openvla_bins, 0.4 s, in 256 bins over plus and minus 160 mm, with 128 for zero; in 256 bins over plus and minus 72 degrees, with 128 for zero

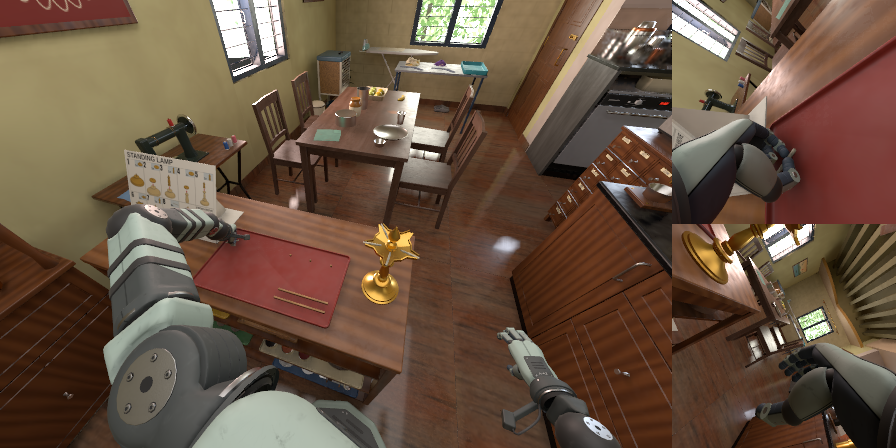R 407 306 533, 24 37 90, 0 -92 38, 52, tips 13 7 104, 18 71 105, 4 71 105, -11 72 102. L -405 71 896, -11 71 70, 22 70 -68, 0, tips 15 -31 90, 16 -45 90, 6 -36 61, -8 -34 54. Base. Head 33 46. Camera 1547, 0 -69 -72

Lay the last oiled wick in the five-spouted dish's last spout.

128 128 128 128 128 128 163 128 128 128 128 128 128 128 128 128 128 128 128 128 121 121 128 128 128 1 128 128 128 128 128 129 128 128 126 128 128 127 128 128 128 128 128
